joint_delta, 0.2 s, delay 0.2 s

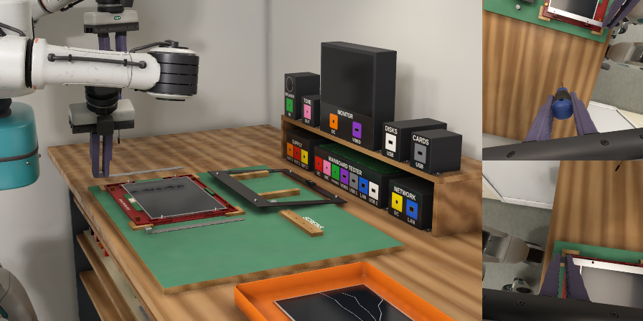R joints 83 6 -96 115 -105 65 16, 268 130 60, -3 38 -93, 100 9 0, 11. L joints 102 79 -77 121 -75 110 -17, 340 356 224, 0 0 -100, -88 -47 0, 31. Torso joints 333. Base. Camera 112 -1463 489, 28 93 -25, 96 -29 -2

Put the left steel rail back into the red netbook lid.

R485496481491480491494490 L500500500500500500500469 B500500500
